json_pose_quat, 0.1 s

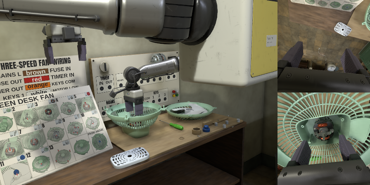R 549 -45 125, 0 0 -100, 100 -7 0, 70. L 416 306 402, 0 0 -100, 0 -100 0, 94. Base. Camera -314 591 431, 77 -60 -20, -62 -78 -6
{"right": {"position": [0.549, -0.045, 0.125], "rotation": [0.001, -0.731, -0.682, 0.001], "gripper": 0.070}, "left": {"position": [0.416, 0.306, 0.402], "rotation": [0.000, 1.000, 0.000, 0.000], "gripper": 0.094}, "base": [0.000, 0.000, 0.000]}

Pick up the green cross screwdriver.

{"right": {"position": [0.549, -0.045, 0.128], "rotation": [0.001, -0.731, -0.682, 0.002]}}
